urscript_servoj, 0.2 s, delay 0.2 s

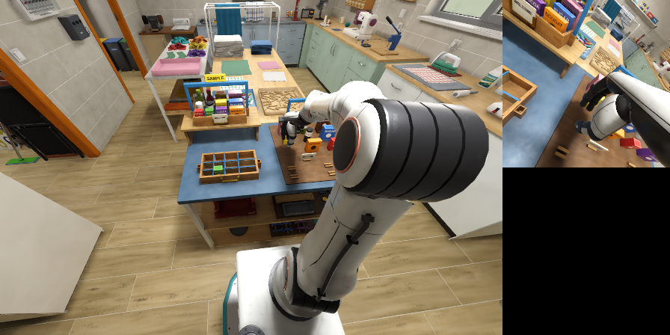R joints 16 6 112 15 32 -41, 633 -103 142, 1 1 -100, 100 0 1, 36, tips 21 38 177, 34 94 178, 9 95 178, -14 57 94, -30 56 84. Torso joints 484. Base. Camera 18 147 686, 64 -7 -76, -11 -99 0
servoj([0.2830, 0.1033, 1.9605, 0.2550, 0.5557, -0.7201])
rq_move(189)
set_thumb([0.021, 0.038, 0.177])
set_index([0.034, 0.094, 0.178])
set_middle([0.009, 0.095, 0.178])
set_ring([-0.014, 0.057, 0.094])
set_little([-0.030, 0.056, 0.084])
set_torso([0.484])
set_base([0.000, 0.000, 0.0000])

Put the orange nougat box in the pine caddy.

servoj([0.4486, 0.2518, 1.7700, 0.3440, 0.6645, -0.9797])
set_base([0.000, 0.000, -0.0002])
